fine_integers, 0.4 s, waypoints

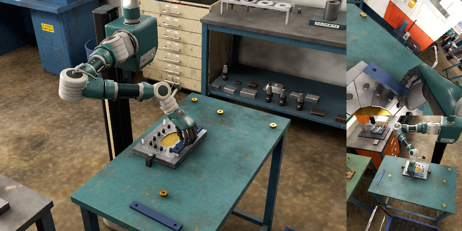R 461 -282 70, 0 1 -100, 100 -3 0, 24, tips 14 27 124, 21 66 125, 4 66 126, -12 64 121, -28 63 109. Base. Camera 1051 -1426 993, -42 74 -53, 88 48 -3
46075,-28243,7018,-22521,-21793,-26,2402,1406,2653,12420,2063,6553,12536,425,6557,12565,-1240,6400,12146,-2802,6264,10942,0,0,0

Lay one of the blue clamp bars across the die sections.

46148,-28287,6608,-22505,-21785,-53,900,1472,5759,11217,2004,4798,11903,428,5540,12188,-1212,5904,12065,-2797,6262,10943,-12,-10,1
